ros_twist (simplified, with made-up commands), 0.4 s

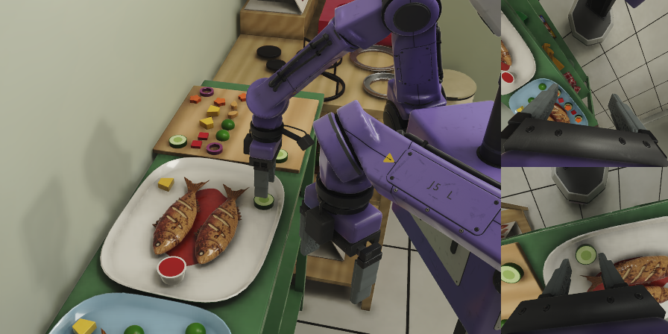R 362 -306 57, 3 6 -100, 46 89 7, 52. L 370 140 266, 0 0 -100, -37 93 0, 94. Base. Camera 589 638 844, -16 -78 -61, -98 21 0

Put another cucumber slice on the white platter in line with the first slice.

right_twist: {linear: {x: -0.091, y: -0.191, z: 0.024}, angular: {x: -0.08, y: 0.03, z: 0.04}}
right_gripper: {position: 0.052}
left_twist: {linear: {x: 0.000, y: 0.000, z: 0.000}, angular: {x: 0.00, y: 0.00, z: 0.00}}
left_gripper: {position: 0.094}
cmd_vel: {linear: {x: 0.000, y: 0.000}, angular: {z: 0.000}}
